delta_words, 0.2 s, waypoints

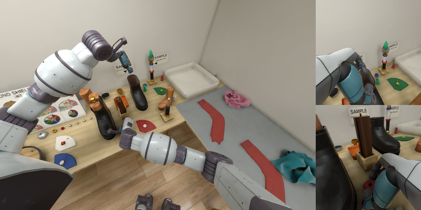R -263 733 379, -56 80 19, 31 0 95, 20, tips 24 29 134, 25 84 135, 8 54 93. L -165 388 598, 40 91 13, 31 0 -95, 20, tips 24 -30 133, 25 -87 135, 8 -54 93. Base. Camera 1501, 0 78 62, 100 0 0

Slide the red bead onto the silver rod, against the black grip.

R right 0 close 15t500504498i501495498m500499496 L right 0 open 1t500501500i500500500m500499500 B500500500
